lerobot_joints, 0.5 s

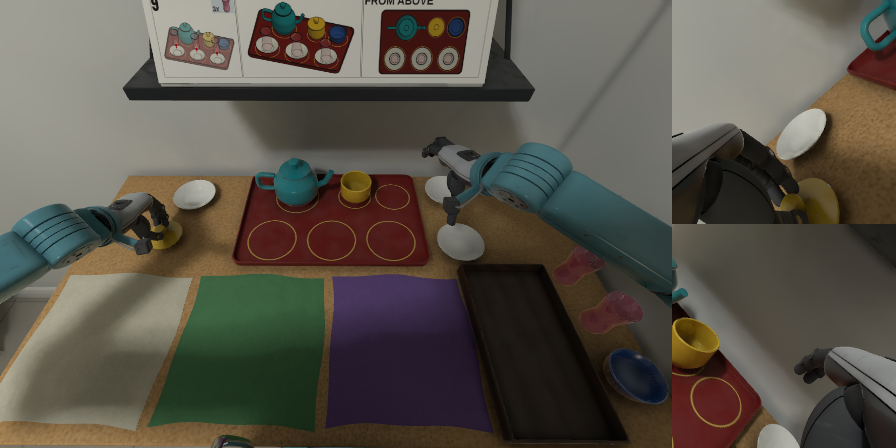R joints 51 47 -51 112 26 -63 47, 573 -203 113, 25 5 -97, 95 17 26, 96, tips 15 -31 112, 21 124 112, 5 125 113. L joints 25 64 -35 110 24 -50 53, 524 373 38, 19 2 -98, -98 -8 -19, 15, tips 15 -33 124, 21 -62 125, 4 -63 125. Torso joints 284. Base. Head 0 52. Camera 152 0 532, 61 0 -79, 0 -100 0
{"right_j1.pos": 51.2, "right_j2.pos": 46.9, "right_j3.pos": -51.0, "right_j4.pos": 112.4, "right_j5.pos": 26.2, "right_j6.pos": -63.2, "right_j7.pos": 47.1, "right_grip.pos": 100, "right_thumb_x.pos": 15.4, "right_thumb_y.pos": -31.1, "right_thumb_z.pos": 111.5, "right_index_x.pos": 21.2, "right_index_y.pos": 123.7, "right_index_z.pos": 112.2, "right_middle_x.pos": 4.5, "right_middle_y.pos": 124.7, "right_middle_z.pos": 113.3, "left_j1.pos": 25.2, "left_j2.pos": 63.9, "left_j3.pos": -34.7, "left_j4.pos": 109.8, "left_j5.pos": 24.3, "left_j6.pos": -49.6, "left_j7.pos": 53.2, "left_grip.pos": 15, "left_thumb_x.pos": 15.2, "left_thumb_y.pos": -32.9, "left_thumb_z.pos": 123.8, "left_index_x.pos": 21.4, "left_index_y.pos": -62.1, "left_index_z.pos": 124.8, "left_middle_x.pos": 3.9, "left_middle_y.pos": -63.1, "left_middle_z.pos": 125.0, "t1.pos": 284.2, "forward.pos": 0.0, "left.pos": 0.0, "turn_left.pos": 0.0, "pan.pos": 0.1, "tilt.pos": 52.1}

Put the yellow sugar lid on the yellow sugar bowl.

{"right_j1.pos": 51.2, "right_j2.pos": 46.9, "right_j3.pos": -51.0, "right_j4.pos": 112.5, "right_j5.pos": 26.3, "right_j6.pos": -63.3, "right_j7.pos": 47.1, "right_grip.pos": 100, "right_thumb_x.pos": 15.3, "right_thumb_y.pos": -31.1, "right_thumb_z.pos": 111.5, "right_index_x.pos": 21.2, "right_index_y.pos": 124.4, "right_index_z.pos": 111.7, "right_middle_x.pos": 4.5, "right_middle_y.pos": 124.8, "right_middle_z.pos": 113.2, "left_j1.pos": 30.6, "left_j2.pos": 65.7, "left_j3.pos": -35.9, "left_j4.pos": 114.5, "left_j5.pos": 29.2, "left_j6.pos": -54.1, "left_j7.pos": 51.3, "left_grip.pos": 0, "left_thumb_x.pos": 15.3, "left_thumb_y.pos": -37.9, "left_thumb_z.pos": 122.6, "left_index_x.pos": 21.1, "left_index_y.pos": -59.0, "left_index_z.pos": 123.9, "left_middle_x.pos": 4.1, "left_middle_y.pos": -61.6, "left_middle_z.pos": 124.3, "t1.pos": 283.5, "forward.pos": -0.1, "left.pos": 0.0, "turn_left.pos": 0.0, "pan.pos": 0.1, "tilt.pos": 52.0}
